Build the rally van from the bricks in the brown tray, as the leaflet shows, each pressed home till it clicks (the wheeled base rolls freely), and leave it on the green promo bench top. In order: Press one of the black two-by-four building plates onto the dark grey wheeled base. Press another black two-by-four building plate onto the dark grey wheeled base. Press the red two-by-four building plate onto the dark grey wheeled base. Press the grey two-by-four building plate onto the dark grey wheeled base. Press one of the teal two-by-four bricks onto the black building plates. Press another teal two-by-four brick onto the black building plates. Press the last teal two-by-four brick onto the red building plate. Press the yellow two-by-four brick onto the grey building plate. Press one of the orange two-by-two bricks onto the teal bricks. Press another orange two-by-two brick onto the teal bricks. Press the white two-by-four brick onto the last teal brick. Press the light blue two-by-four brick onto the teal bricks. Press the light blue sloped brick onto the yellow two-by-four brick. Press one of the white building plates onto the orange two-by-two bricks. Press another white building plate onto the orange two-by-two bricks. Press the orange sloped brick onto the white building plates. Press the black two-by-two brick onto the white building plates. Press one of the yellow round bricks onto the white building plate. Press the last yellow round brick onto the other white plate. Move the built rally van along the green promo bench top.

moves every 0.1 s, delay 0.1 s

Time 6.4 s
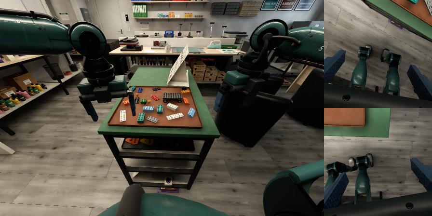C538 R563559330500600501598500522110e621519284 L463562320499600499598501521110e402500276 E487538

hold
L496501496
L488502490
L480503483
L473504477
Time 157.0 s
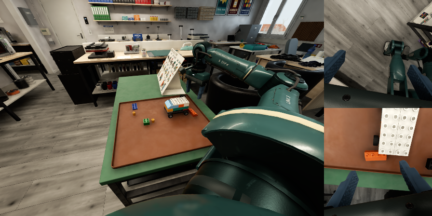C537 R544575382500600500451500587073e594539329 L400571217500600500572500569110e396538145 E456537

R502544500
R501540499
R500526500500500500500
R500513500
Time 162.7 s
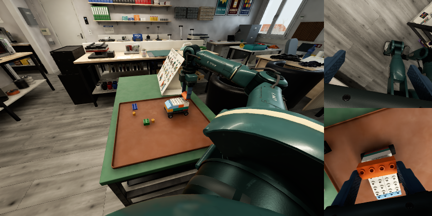C537 R535578388500600500521500402062e586540336 L400571217500600500572500569110e397538145 E456537

hold
hold
R498504499
R497507498
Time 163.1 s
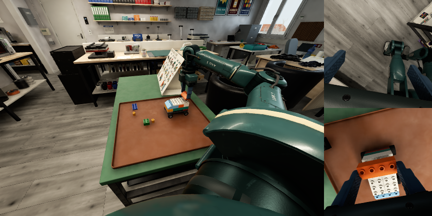C537 R534578388500600500525500403062e586540336 L400571217500600500572500569110e396538145 E456537

R498508499
R499507500
R500506500
R500505500
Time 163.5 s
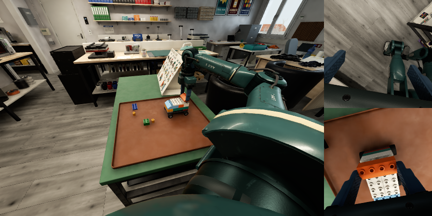C537 R533581388500600500525500403062e586540336 L400571217500600500572500569110e396538145 E456537

R500507500
R500511500
R501515500499500500500
R502519500
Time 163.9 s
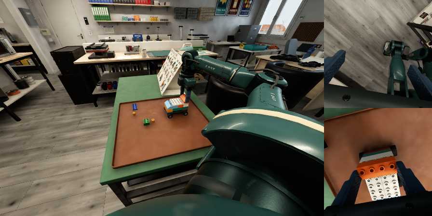C537 R533583388499600501525501403062e586541336 L400571218500600501572500569110e397538146 E456537

R502517500
hold
R502517500
hold
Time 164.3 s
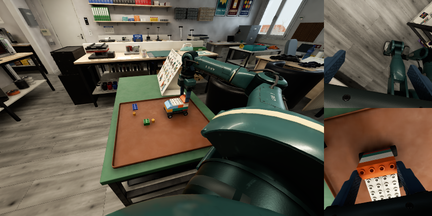C537 R533583389499600501525501403062e586541336 L400572218500600501572499569110e397538146 E456537

R502516500
R502509500
R502502500499500499510
R502501500
hold
